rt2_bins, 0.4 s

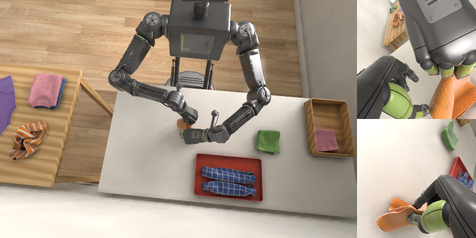R 444 -4 103, 24 -18 -95, -4 98 -20, 0, tips 14 35 125, 16 55 126, 7 45 62, -10 43 56, -22 42 51. L 532 8 112, -1 -18 -98, -5 98 -18, 31, tips 15 -16 125, 16 -79 127, 6 -44 73, -10 -42 64, -21 -39 58. Base. Camera 750 -16 1125, -29 -3 -96, -12 99 0

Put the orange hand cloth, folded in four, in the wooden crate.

0 128 128 128 128 128 128 255 128 128 128 128 128 128 128 128 128 128 128 128 128 128 128 128 137 130 123 135 134 143 128 128 128 128 127 128 128 128 129 128 129 129 128 128 129 128 128 128
